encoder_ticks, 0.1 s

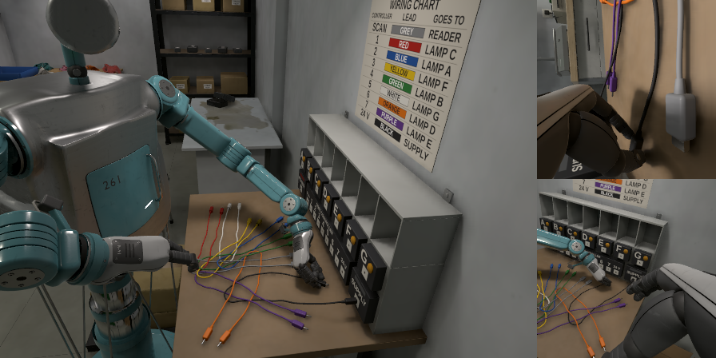R joints 69 83 -64 129 111 -46 10, 362 -199 295, -24 46 -85, 82 57 8, 96, tips 15 -12 123, 21 106 124, 4 106 125. L joints 41 33 -53 70 86 -31 -103, 586 176 15, 67 -2 -74, 2 100 0, 8, tips 15 -30 124, 15 -64 125, 7 -43 74. Torso joints 357. Base. Camera 683 -537 692, -30 84 -46, 93 36 3
2833,2989,1315,3512,3313,1529,2165,96,15,-12,123,21,106,124,4,106,125,2513,2424,1450,2847,3026,1697,874,8,15,-30,124,15,-64,125,7,-43,74,357,0,0,2048

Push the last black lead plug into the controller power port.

2833,2989,1315,3512,3313,1529,2164,96,15,-12,123,21,106,124,4,106,125,2513,2424,1450,2847,3026,1697,874,4,15,-33,124,15,-60,125,6,-43,75,357,0,0,2048
